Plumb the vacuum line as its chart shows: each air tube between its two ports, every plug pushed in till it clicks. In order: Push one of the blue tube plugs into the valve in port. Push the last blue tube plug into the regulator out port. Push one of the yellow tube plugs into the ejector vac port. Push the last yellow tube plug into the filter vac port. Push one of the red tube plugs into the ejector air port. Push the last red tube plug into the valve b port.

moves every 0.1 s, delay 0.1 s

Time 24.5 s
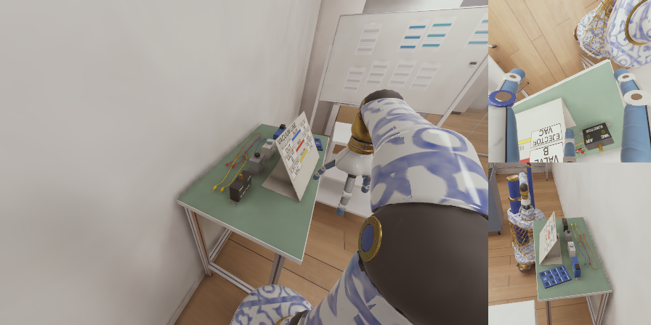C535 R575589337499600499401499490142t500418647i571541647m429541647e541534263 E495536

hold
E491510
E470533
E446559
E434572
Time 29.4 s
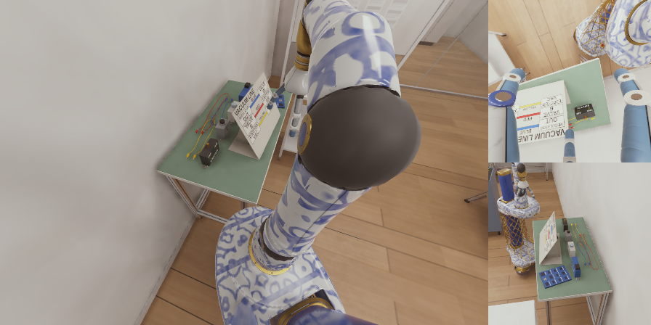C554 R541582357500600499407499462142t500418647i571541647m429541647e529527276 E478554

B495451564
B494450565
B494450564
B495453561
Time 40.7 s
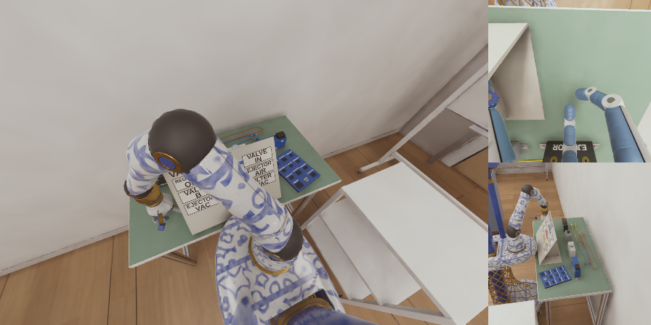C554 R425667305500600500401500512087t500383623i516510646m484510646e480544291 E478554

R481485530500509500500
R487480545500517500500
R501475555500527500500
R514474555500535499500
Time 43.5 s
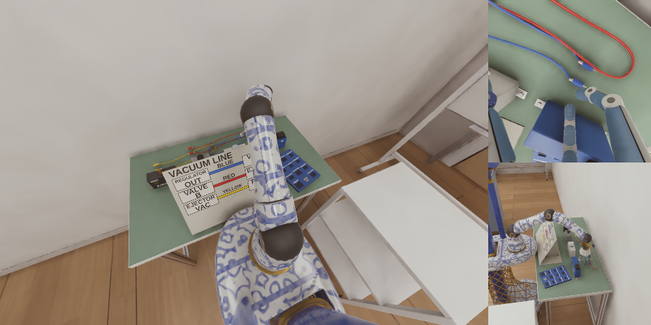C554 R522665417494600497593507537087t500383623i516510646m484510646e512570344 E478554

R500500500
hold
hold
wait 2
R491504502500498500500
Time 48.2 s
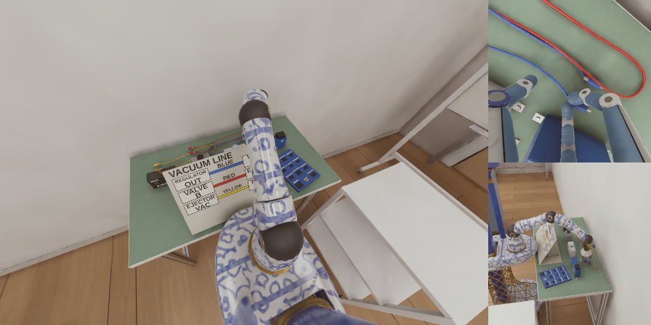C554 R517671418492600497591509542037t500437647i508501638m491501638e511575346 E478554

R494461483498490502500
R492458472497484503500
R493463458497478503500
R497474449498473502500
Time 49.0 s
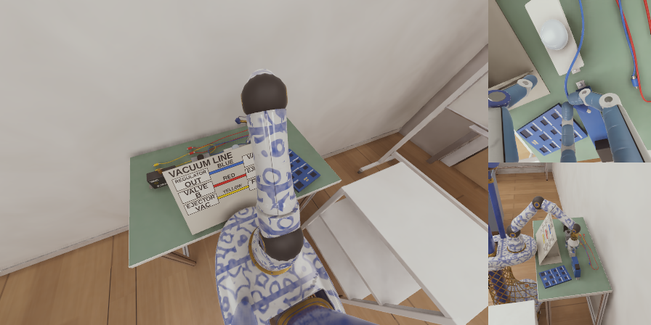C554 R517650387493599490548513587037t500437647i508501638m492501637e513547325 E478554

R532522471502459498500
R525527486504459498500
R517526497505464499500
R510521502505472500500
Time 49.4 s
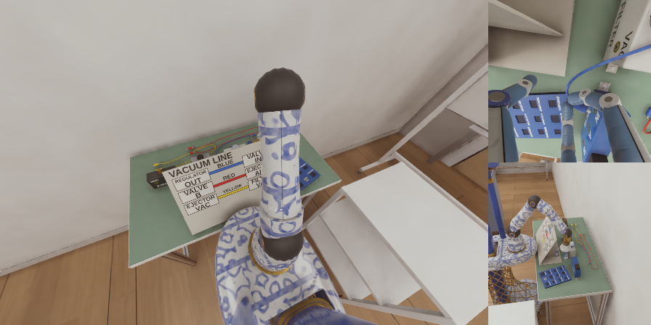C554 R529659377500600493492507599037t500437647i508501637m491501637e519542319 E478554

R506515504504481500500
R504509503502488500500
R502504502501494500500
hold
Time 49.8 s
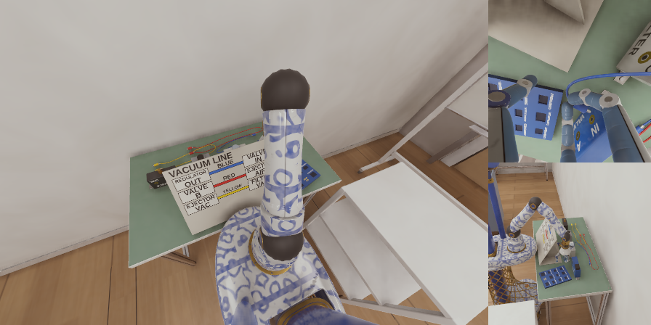C554 R532665378501600498466502594037t500437647i508501637m491501637e523544322 E478554

hold
hold
hold
hold
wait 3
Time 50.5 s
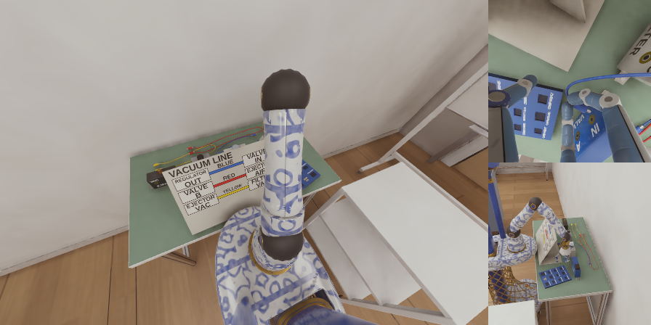C554 R532665378501600498466502594037t500437647i508501637m491501637e523544322 E478554

hold
R502499504
R505499509500499500500
R506501511
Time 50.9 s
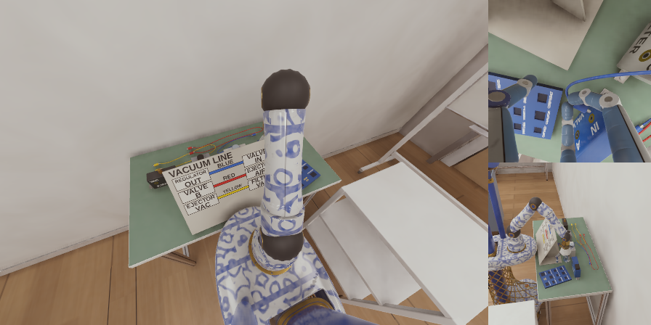C554 R532665379501600498466502594037t500437647i508501637m491501637e523544322 E478554

R504503510
R503504508
R503504506501499500500
R502503505502499500500
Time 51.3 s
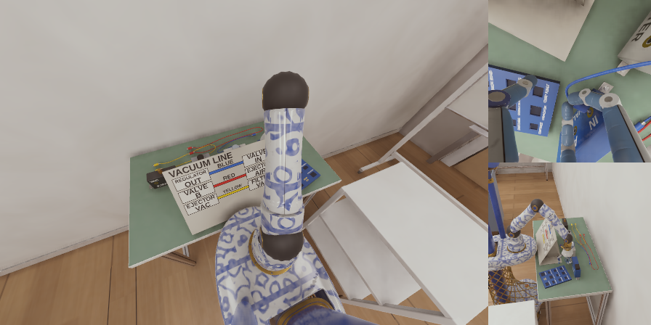C554 R534666383501600498465502594037t500437647i508501637m491501637e524546325 E478554

R499500505503500501500
R498499505506500502500
R498499507508499503500
R497500509509498503500
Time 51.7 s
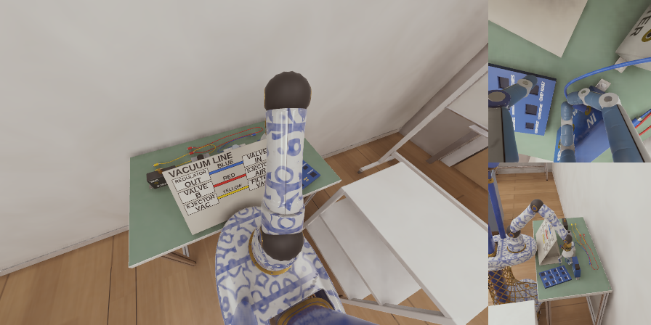C554 R534667385499600504465496593037t500437647i508499637m491499637e525546326 E478554

R496500510508499503500
R496499510506500502500
R496499510
R496500510
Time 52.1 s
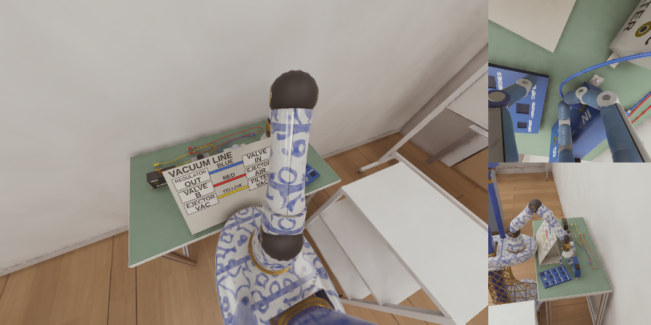C554 R533667388495599513464486592039t500437647i509495635m491495635e527545324 E478554

hold
R499499502500500500500
R501499497499500500500m508507498
R502499493497500499500
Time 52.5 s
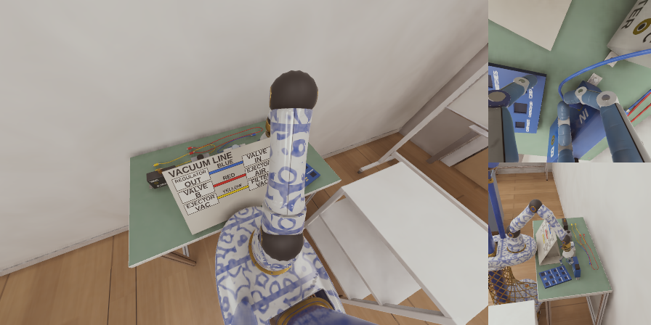C554 R533667389495599513464487592039t500436646i508495635m491495635e527545324 E478554

R503499492496500498500m509504497
R502499495
R501499497
hold
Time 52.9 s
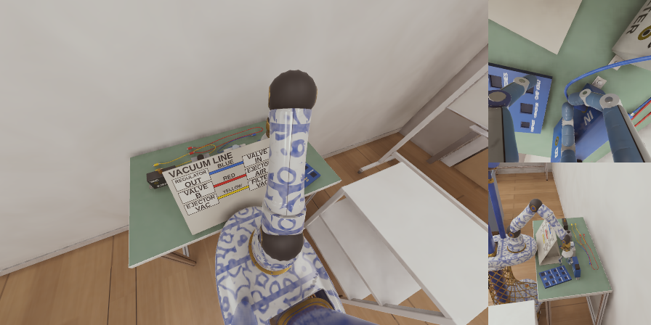C554 R534667386497600509464491593038t500437647i508502638m491502638e527545324 E478554

hold
Rt500493501i509505502m491505502
Ri508505499m492505499
Rt500483496
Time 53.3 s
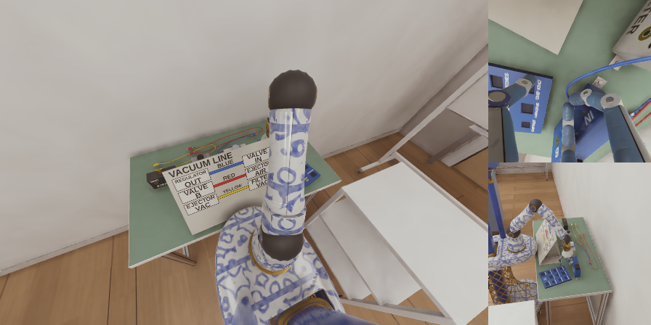C554 R534666386497600509464491593044t500433647i510504638m489504638e527545324 E478554

Rt500474490i510506503m490506503
Rt500475490i502502505m498503505
Rt500483492i497499503m504500503
Rt500489494i494498502m506498502
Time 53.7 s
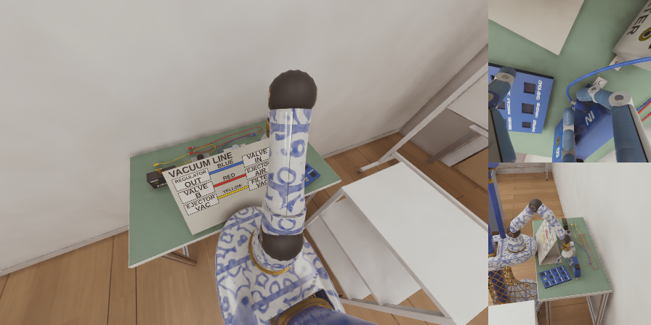C554 R534666386497600509464491593075t500406638i519510641m480510641e527545324 E478554

Rt500491495i497499503m504499503
R500500500t500493496
Rt500494496i502501504m499501504
Rt500494496m498501503
Rt500494496i501501502
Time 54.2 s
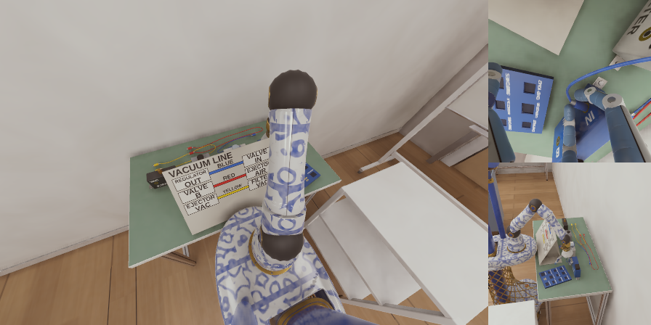C554 R534666386497600509464491593076t500396633i515509645m485509645e527545324 E478554

R500498500t500494496
R501487498500502500500t500494495
R503476494499506500500t500494495
R507476487498518501500t500494494
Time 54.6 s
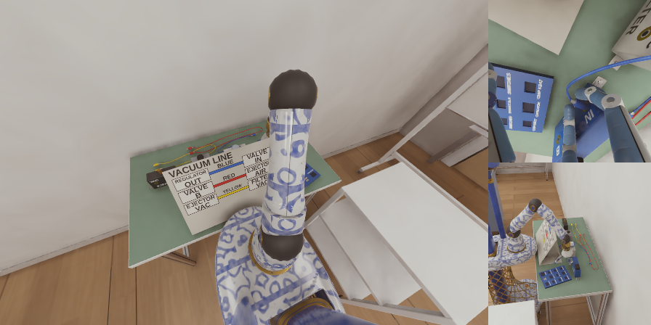C554 R534665385497600509465491593084t500388627i517510647m483509647e527544322 E478554

R511484481497530501500t500497497
R515498479495538501500
R517509477495541502500e492501501
R518517474495541502500e494502504
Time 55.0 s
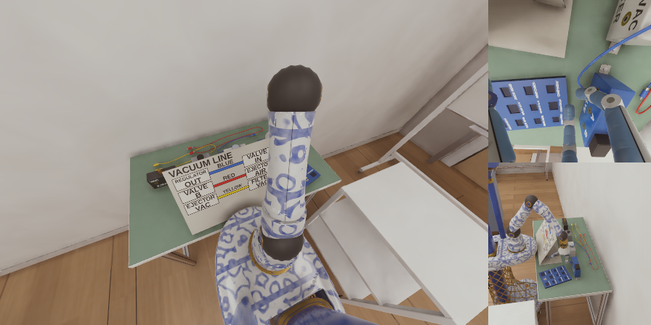C554 R538658379499600506502494600087t500383622i517510647m483509647e525539316 E478554

R518519471496537501500
R514516470497529500500
R510512472499520499500
R507506476499510499500
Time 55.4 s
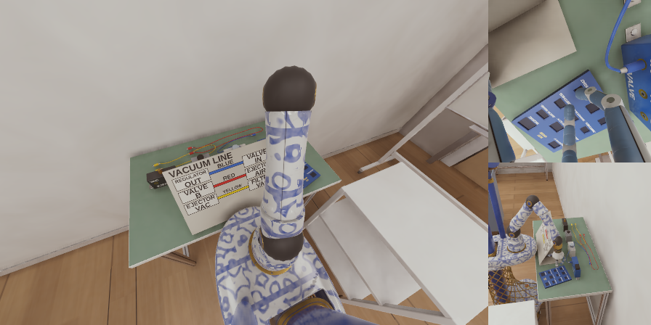C554 R545665367499600501553500585087t500383622i517510647m483509647e523540317 E478554

R507502479499503499500
R508500481500501500500
R509500481500502500500
R509500481499503500500
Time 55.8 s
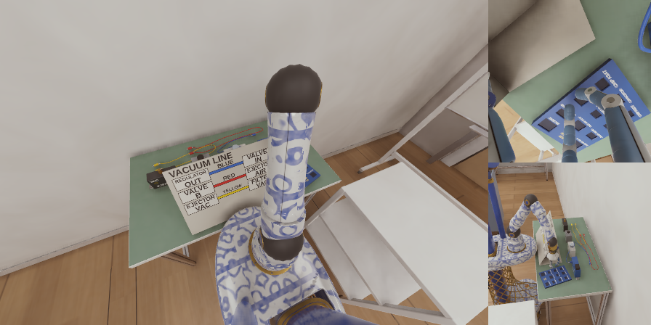C554 R549667357500600501561500579087t500383622i517510647m483509647e525538314 E478554

R509500483499504500500
R508500485500504500500
R506500488500503500500t500499499
R503500493
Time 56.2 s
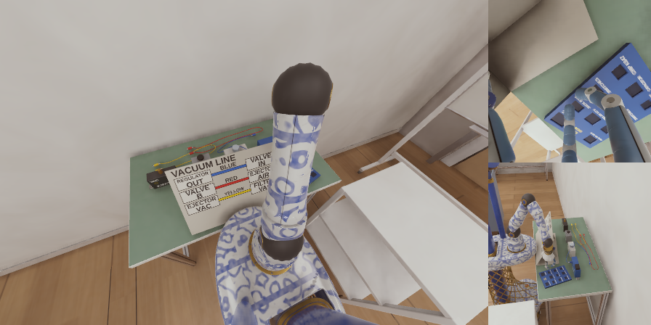C554 R552667350500600500566500576087t500383622i517510647m483509647e527536311 E478554

hold
Rt500501501
Rt500501501
hold
Rt500500499
R501499502
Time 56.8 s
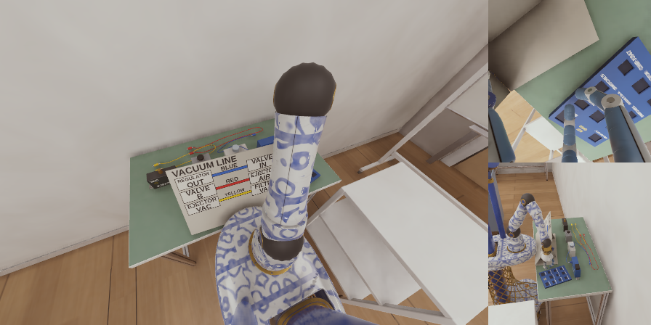C554 R553667348500600500566500575087t500383623i517510647m483509647e527536310 E478554

R506495512500501500500t500499499
R510491525
R508484542500502500500
R502478554500504500500
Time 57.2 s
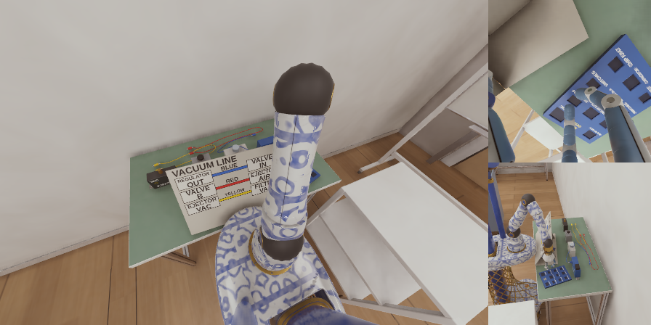C554 R555665353500600500567500574087t500384623i517510647m483509647e527537312 E478554

R489473559499506500500
R478472559499507501500
R470475558500508501500
R466478558500509501500
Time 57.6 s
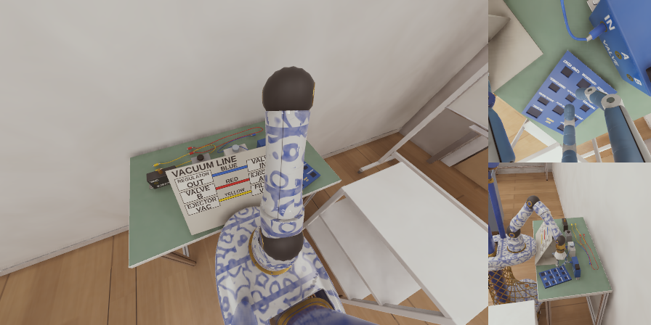C554 R552654377499600498573502569088t500382622i517510647m483509647e523542319 E478554

R463484558500510501500
R462492559500511501500
R463507558500512502500
R465520554501513503500
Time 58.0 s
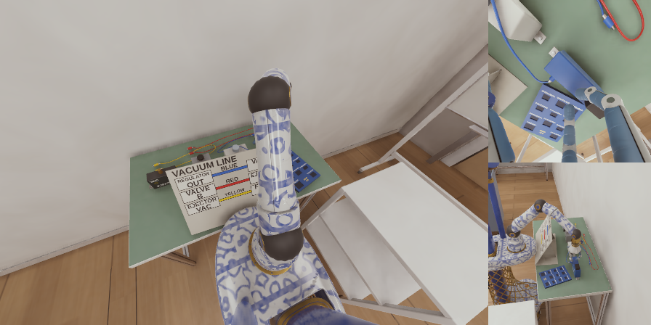C554 R537648402498600497582503558088t500382622i517510647m483509647e516552331 E478554

R470530544501513503500
R476534533502512502500
R484529522502509502500
R490521514502506502500
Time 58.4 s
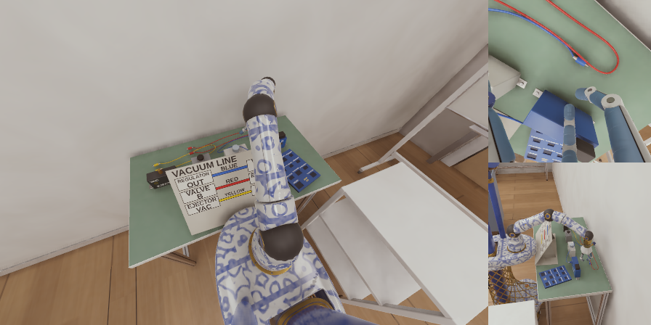C554 R524659420495600497591506542088t500382622i517510647m483509647e514571345 E478554

R496511506
hold
hold
hold
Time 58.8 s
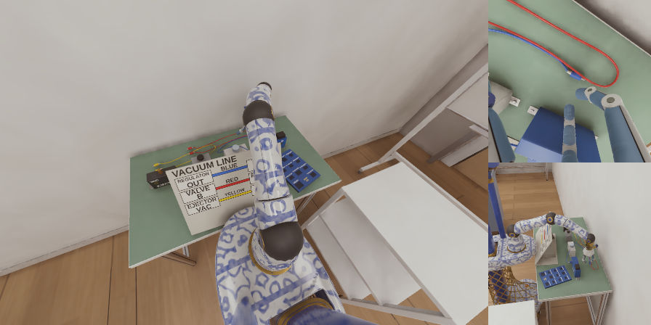C554 R521664424493600499593507537088t500382622i517510647m483509647e514576347 E478554

hold
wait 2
Rt500501502i506504500m494504500
Rt500500501
hold
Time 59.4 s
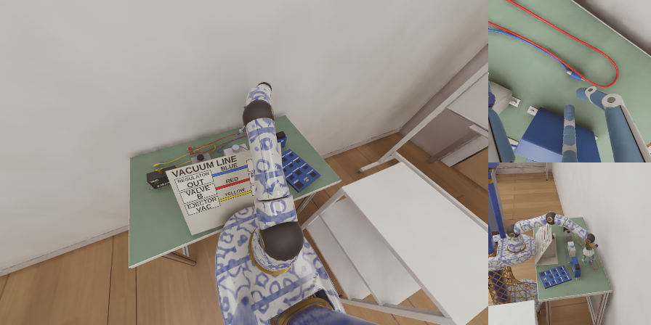C554 R521664424493600499593507537091t500383623i519511647m481511647e514576347 E478554

Rt500501501
Rt500500499
Rt500499499
hold
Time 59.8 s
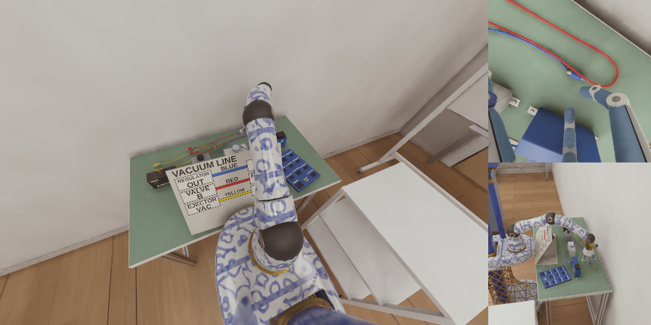C554 R521664424493600499593507537095t500385624i522513647m477513647e514576347 E478554

hold
hold
R507503501500498499500t500501501
R513508502501496499500
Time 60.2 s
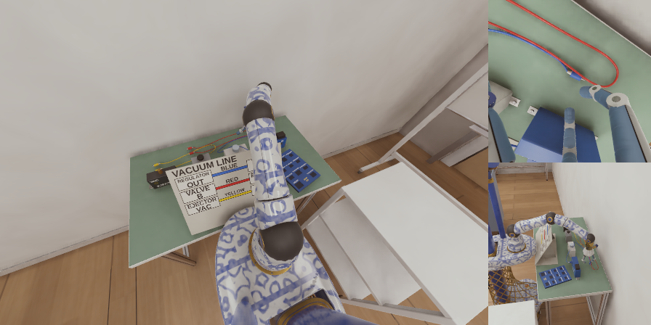C554 R521664424493600499592507537097t500382622i523513647m477513647e514576347 E478554

R514512502501495498500
R512514502501497497500
R507516502501498497500
R503516503502499498500
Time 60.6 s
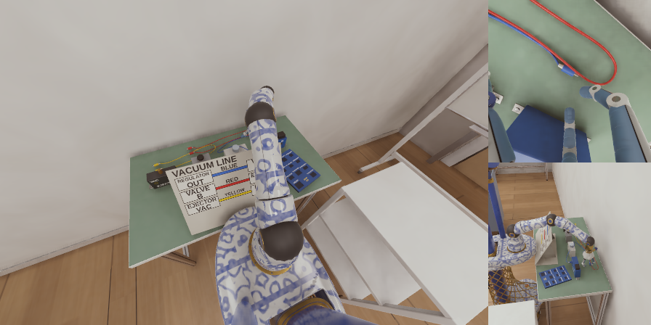C554 R527670425496600500591503542097t500383623i523513647m477513647e516579349 E478554

R498512508502500498500
R495506512
R493503514
R492501513t500499499
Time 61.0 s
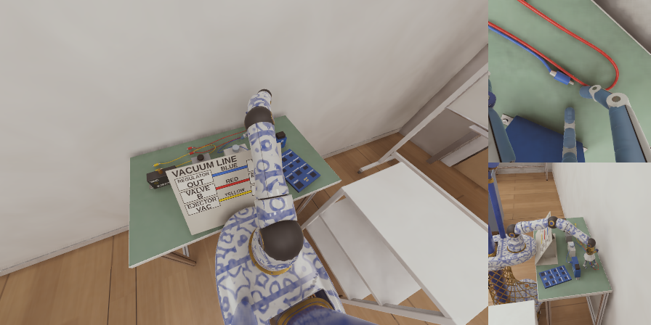C554 R526674428499600501590501543096t500383623i523513647m477513647e515584351 E478554

R489499510500500501500
R486499505
R485500499499500502500
R485500495499500503500t500501501
